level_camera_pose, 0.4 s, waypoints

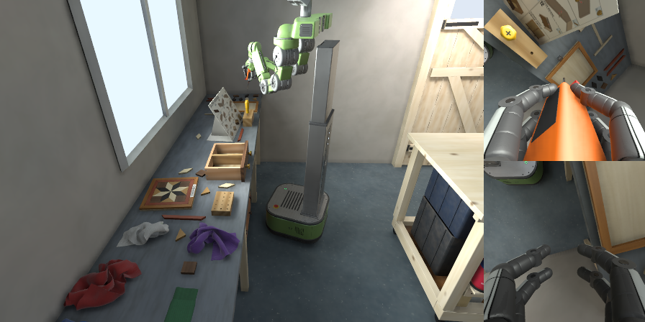R 191 780 2487, 5 100 -2, -92 5 39, 36, tips 19 -26 147, 18 26 147, -18 26 147, -18 -26 146. L 32 561 2182, -16 88 45, -58 -45 68, 15, tips 20 14 144, 18 -17 145, -18 -19 145, -18 18 145. Base. Camera 1729, -2 51 86, 100 5 0
R548695872505600498408505539036t500500500i500500500m500500500r500500500 L508640796484588545442455568015t500500500i500500500m500500500r500500500 B500500500

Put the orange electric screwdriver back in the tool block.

L508640796484588544442455568001t498470481i498545467m498547466r500453466
